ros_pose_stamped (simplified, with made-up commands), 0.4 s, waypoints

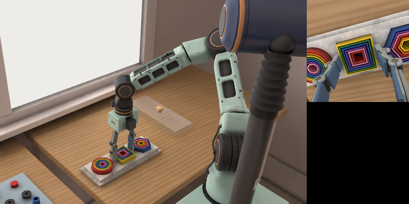R 473 28 47, 0 0 -100, 0 -100 0, 67. Base. Camera -376 784 970, 58 -62 -52, -70 -71 7
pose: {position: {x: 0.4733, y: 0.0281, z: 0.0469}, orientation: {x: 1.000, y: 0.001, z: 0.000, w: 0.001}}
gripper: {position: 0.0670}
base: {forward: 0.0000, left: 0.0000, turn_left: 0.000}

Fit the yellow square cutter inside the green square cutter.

pose: {position: {x: 0.4732, y: 0.0280, z: 0.0460}, orientation: {x: 1.000, y: 0.001, z: 0.000, w: 0.001}}
gripper: {position: 0.0820}
